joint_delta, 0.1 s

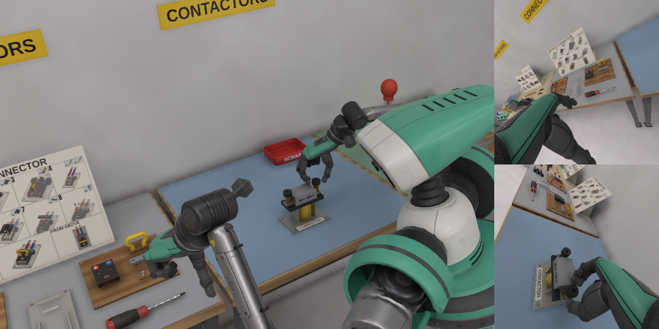R joints 144 76 -110 131 -90 62 -152, 480 -184 122, 2 0 -100, 87 50 1, 31, tips 15 24 124, 24 69 125, 7 70 125, -10 41 59, -22 40 53. L joints -54 86 125 108 97 -106 15, 391 445 300, 0 0 -100, -100 0 0, 96, tips 15 12 123, 23 -106 124, 6 -106 125, -10 -40 66, -21 -39 60. Torso joints 119. Base. Camera -110 856 896, 54 -67 -51, -81 -58 -9

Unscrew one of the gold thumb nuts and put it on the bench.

R508471502533408565721501t499499500i499501500m500500500r500499503l500500501 L500499500499500501499500t500500500i500500500r500500501l501500500 B500500500
